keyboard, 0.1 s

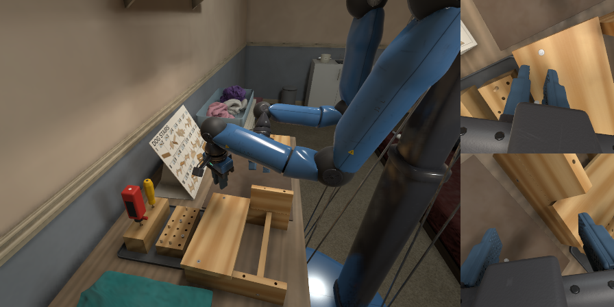R 111 504 722, -7 77 -64, -60 -55 -59, 94. L -34 500 632, 5 98 20, 68 11 -72, 20. Base. Camera 681, 0 52 85, 100 0 0

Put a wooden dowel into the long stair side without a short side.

L> a9 f4 w1 i1 q4 l1
